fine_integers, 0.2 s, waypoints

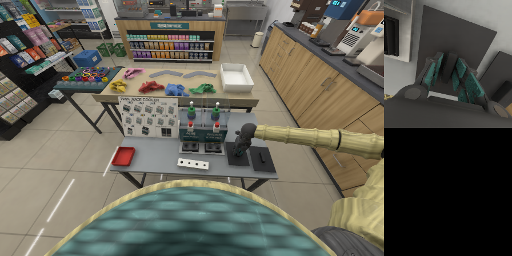R 570 -301 32, 0 0 -100, -3 -100 0, 33. Base. Head 1 50. Camera 127 1 812, 64 2 -77, 3 -100 0
57039,-30095,3153,-31405,411,-4,3310,0,0,0,253,8795

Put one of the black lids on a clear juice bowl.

57054,-30148,3189,-31397,408,-17,709,0,0,-2,249,8795
